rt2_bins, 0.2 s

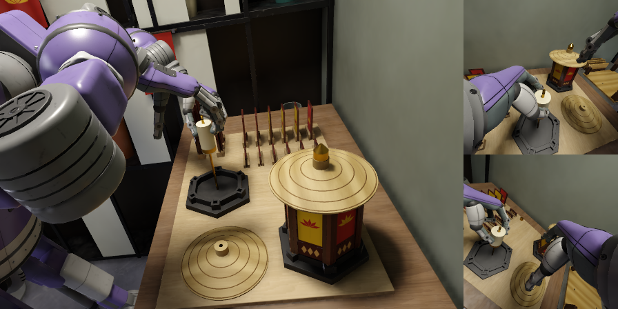R 406 52 284, 0 0 -100, 98 18 0, 96, tips 15 -12 123, 21 106 124, 4 106 125, -13 107 122. L 418 174 209, -1 -61 -79, -100 0 1, 28, tips 15 -23 124, 24 -65 125, 6 -68 125, -10 -43 56. Base. Camera 535 -498 564, -8 84 -54, 99 0 -15

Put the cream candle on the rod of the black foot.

0 128 128 128 128 128 128 0 128 128 128 128 128 128 128 128 128 128 128 128 128 128 96 128 128 128 220 128 125 127 128 129 128 128 129 128 128 128 128 128 128 128
